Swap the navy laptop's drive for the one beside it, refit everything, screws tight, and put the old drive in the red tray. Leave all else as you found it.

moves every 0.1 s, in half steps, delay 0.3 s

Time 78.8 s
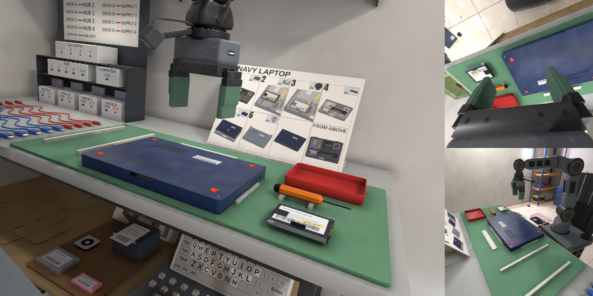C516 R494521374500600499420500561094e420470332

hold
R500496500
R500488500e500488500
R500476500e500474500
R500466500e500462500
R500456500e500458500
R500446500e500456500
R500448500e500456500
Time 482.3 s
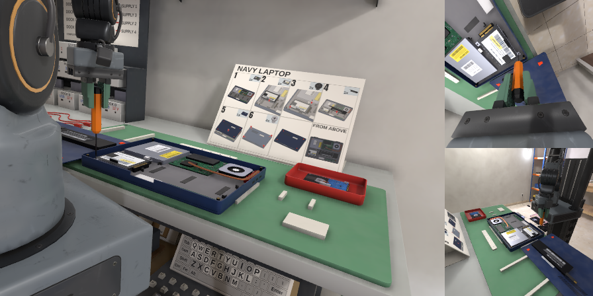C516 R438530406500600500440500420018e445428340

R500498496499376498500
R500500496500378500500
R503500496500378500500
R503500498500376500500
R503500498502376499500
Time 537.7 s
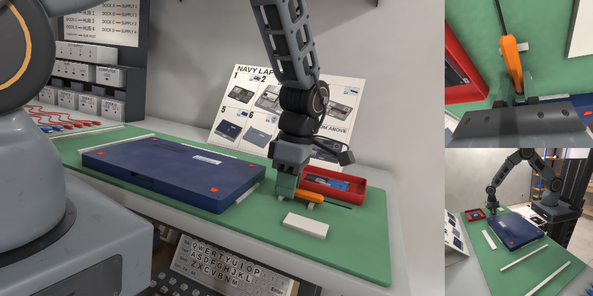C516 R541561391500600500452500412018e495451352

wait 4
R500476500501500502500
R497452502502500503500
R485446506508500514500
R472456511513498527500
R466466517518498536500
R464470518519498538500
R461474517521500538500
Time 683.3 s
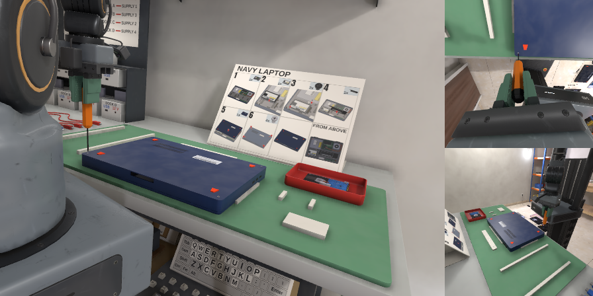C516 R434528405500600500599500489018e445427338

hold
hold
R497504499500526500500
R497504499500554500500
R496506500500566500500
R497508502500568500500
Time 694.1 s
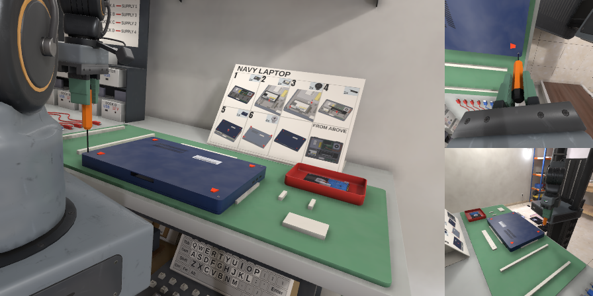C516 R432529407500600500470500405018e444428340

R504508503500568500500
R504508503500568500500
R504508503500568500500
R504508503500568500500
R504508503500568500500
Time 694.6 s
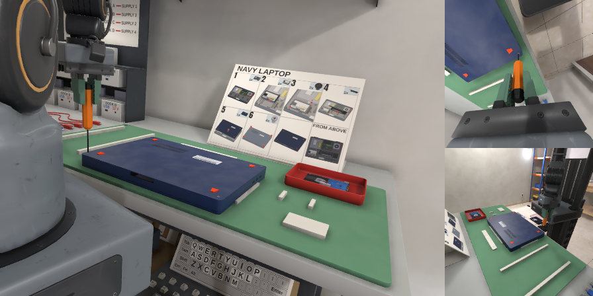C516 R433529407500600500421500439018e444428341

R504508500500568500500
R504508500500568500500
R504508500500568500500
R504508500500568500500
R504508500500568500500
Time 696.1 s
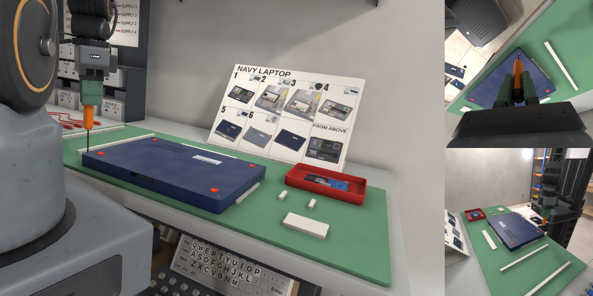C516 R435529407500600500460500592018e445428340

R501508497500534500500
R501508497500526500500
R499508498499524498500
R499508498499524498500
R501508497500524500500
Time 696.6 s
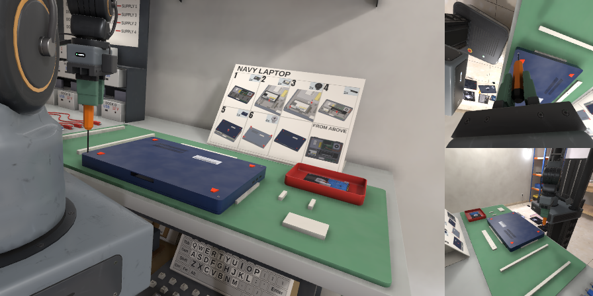C516 R435529406499600500504500600018e445428339

R501508497500522500500
R502508499500522500500
R500508500499524498500
R500508500499524498500
R499508498499524498500
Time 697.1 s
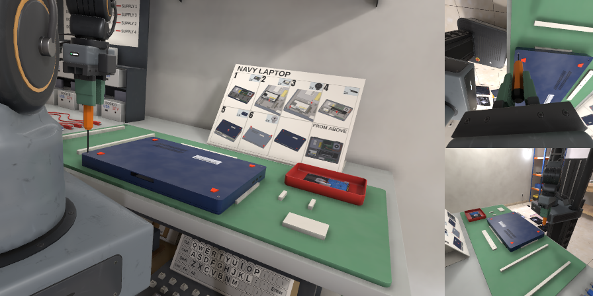C516 R435529406500600500523500597018e445427339

R501508497500524500500
R501500502500492500500
hold
hold
hold
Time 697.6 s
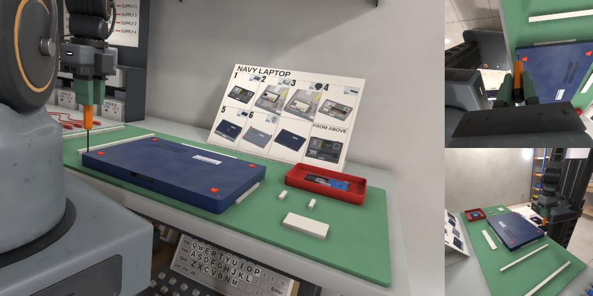C516 R435529405500600500541500591018e445427339

hold
R500494500
R504488503502494499500
R519480517502456499500
R538476536500416500500
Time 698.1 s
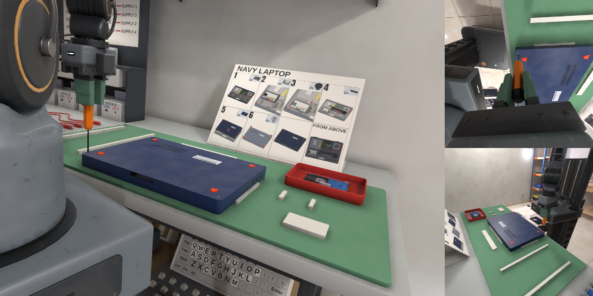C516 R435528406500600500534500594018e445427339

R563484556500396500500
R581494572500394500500
R590500580500392500500
R590500580501392497500
R588500579501392497500
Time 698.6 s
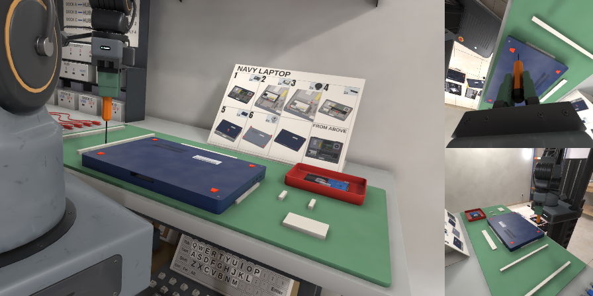C516 R447524417499600500466500594018e448430344

R588500579502392499500
R588502579502392499500
R587500578502392499500
R586500576502392499500
R584502572502392499500
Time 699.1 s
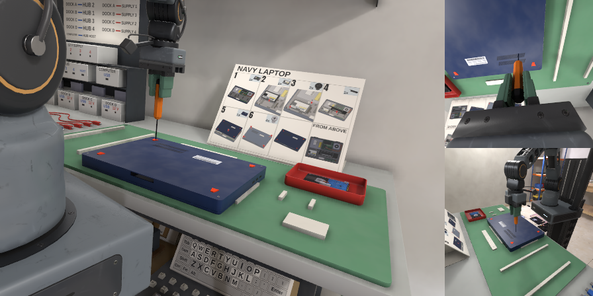C516 R471524437499600500403499524018e457440361

R573514560503392496500
R559524548503392496500
R533530527502392499500
R516532512502398499500
R504520503502434499500
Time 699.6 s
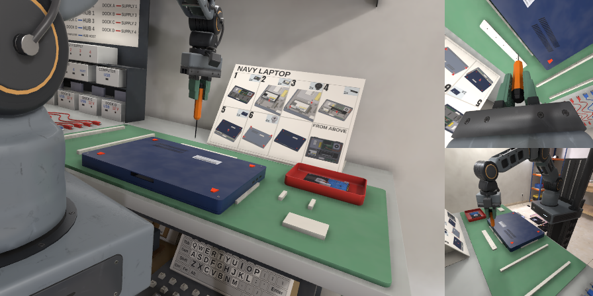C516 R491527454500600500426500433018e467457375

hold
hold
R497500499
hold
hold
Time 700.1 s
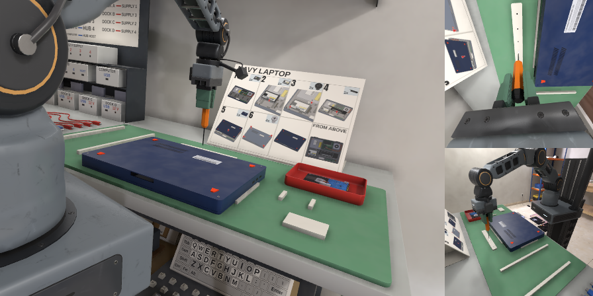C516 R493531455500600500466500406018e468460377

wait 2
R500504500
R500508500
R500510500
R500510500
R500508500
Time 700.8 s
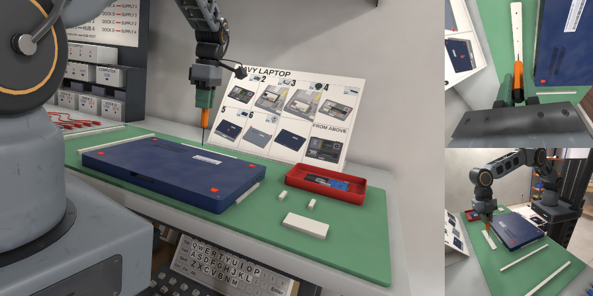C516 R493532455500600500466500406018e468460377

R500506500
hold
R500498500
R500496500
R500494500
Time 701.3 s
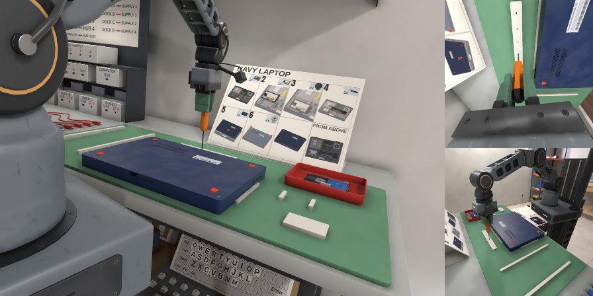C516 R493534455500600500466500406018e468461377

R500492500
R500490500
R500486500
R502484499
R502488499
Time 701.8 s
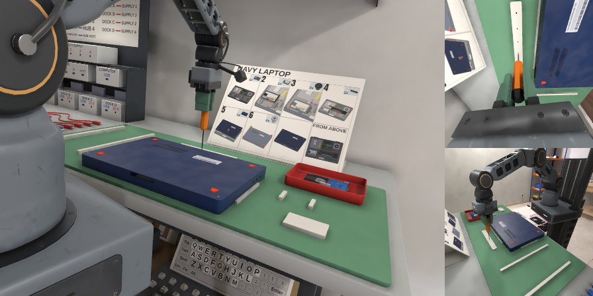C516 R492533455500600500466500406018e468461377

hold
hold
hold
R485480497500462500500
R468464495500426500500
R437464494499412498500
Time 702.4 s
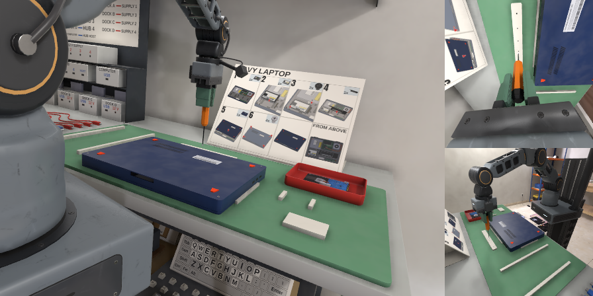C516 R493530455500600501466500406018e468460376

R414480493499412498500
R400490494500410500500
R400494494500410500500
R412496494500412500500
R426498495500412500500
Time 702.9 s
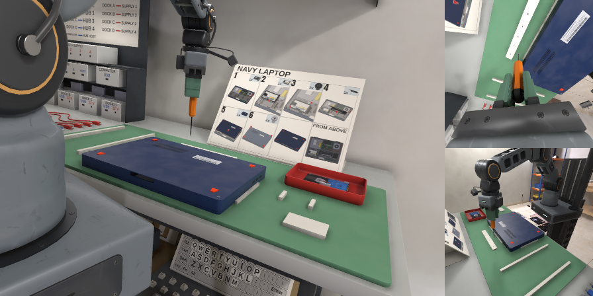C516 R478524454500600500531500405018e460453373

R451508495500410500500
R473514497500416500500
R490512499501446502500
hold
hold
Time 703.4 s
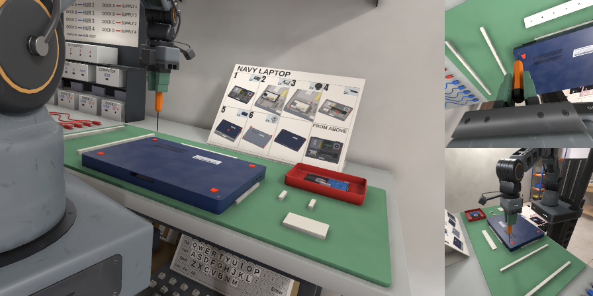C516 R459524453501600500591500458018e453450372

hold
R500500500
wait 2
R500504500
R502508499
R502510499
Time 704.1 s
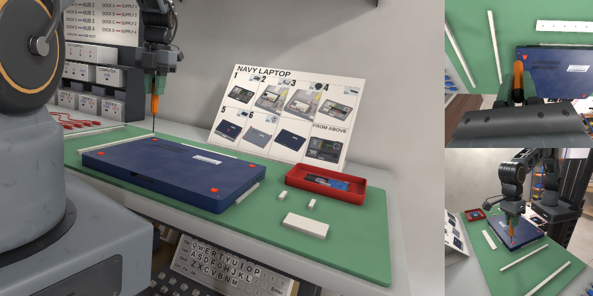C516 R458525453500600501596500473018e453450372

R502508499
R500506500
R500506500
hold
hold
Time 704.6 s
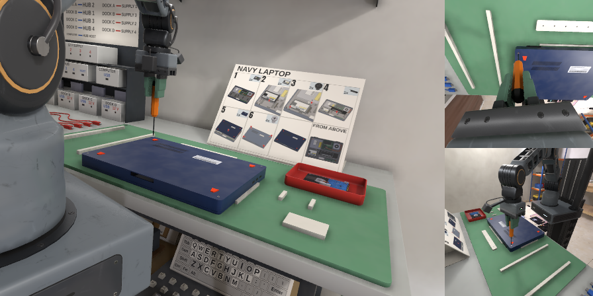C516 R459528453500600501596500472018e453450372

R500502500
R500502500
hold
R500500500
hold
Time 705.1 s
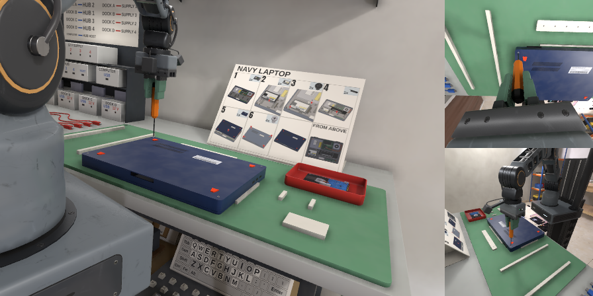C516 R459528453500600501596500472018e453451372

hold
hold
R500502500500508500500
R498502501498550501500
R495504503498594501500
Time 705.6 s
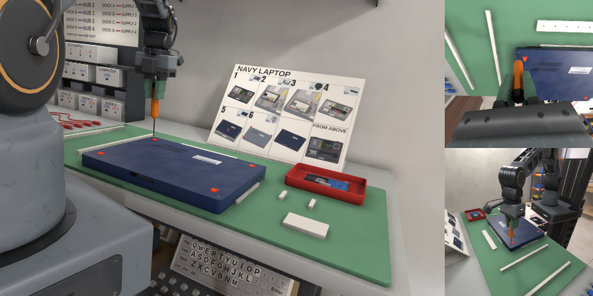C516 R459528453500600501596500472018e453451373

R496504505498618501500
R496504505500622500500
R498500505500622500500
R498500505498622501500
R499502507498624501500
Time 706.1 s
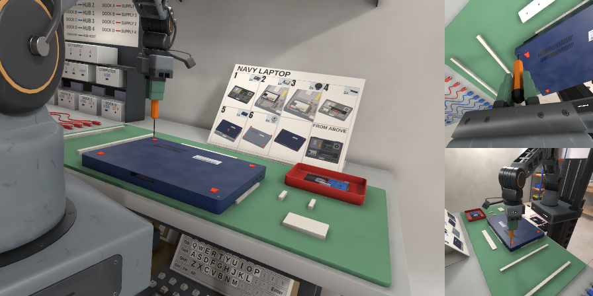C516 R458529454500600500548500412018e452452373

R501502506500624500500
R503502505500624500500
R505502504499624503500
R505502504499622503500
R505502502499622503500
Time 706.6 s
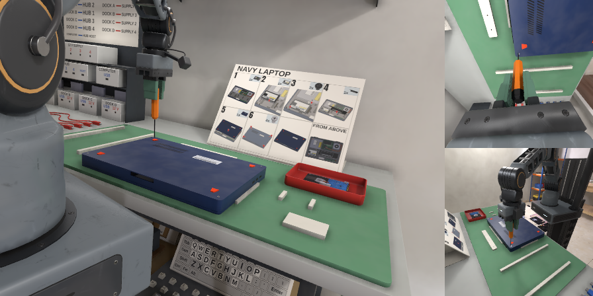C516 R458529455501600501442501419018e452453375

R504502500499624503500
R504502500499624503500
R503502498499622503500
R505502497500622500500
R505502497501624502500
